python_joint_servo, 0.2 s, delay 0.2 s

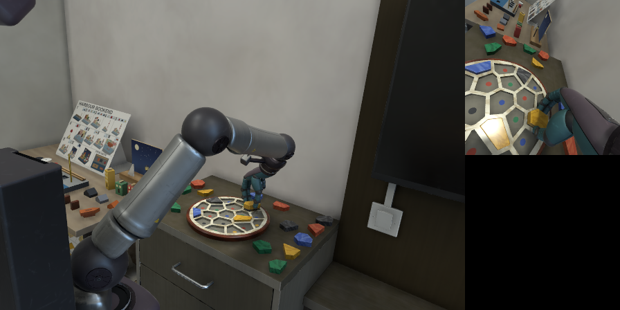R joints 42 38 34 75 12 64 -76, 584 -101 43, -9 -5 -99, 55 83 -9, 29, tips 15 24 125, 24 69 125, 7 69 125, -10 43 56, -22 41 51. Torso joints 532. Base. Camera -351 -512 548, 84 44 -32, 48 -87 6
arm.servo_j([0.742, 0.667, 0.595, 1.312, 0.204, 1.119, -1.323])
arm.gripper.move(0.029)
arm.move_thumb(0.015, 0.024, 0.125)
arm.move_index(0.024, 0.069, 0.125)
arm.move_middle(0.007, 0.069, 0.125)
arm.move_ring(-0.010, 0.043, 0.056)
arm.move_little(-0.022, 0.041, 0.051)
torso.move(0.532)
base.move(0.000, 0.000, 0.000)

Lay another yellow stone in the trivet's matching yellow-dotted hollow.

arm.servo_j([0.703, 0.701, 0.573, 1.259, 0.178, 1.176, -1.277])
arm.gripper.move(0.015)
arm.move_thumb(0.016, 0.039, 0.121)
arm.move_index(0.023, 0.061, 0.123)
arm.move_middle(0.006, 0.061, 0.123)
arm.move_ring(-0.010, 0.042, 0.056)
arm.move_little(-0.021, 0.041, 0.052)
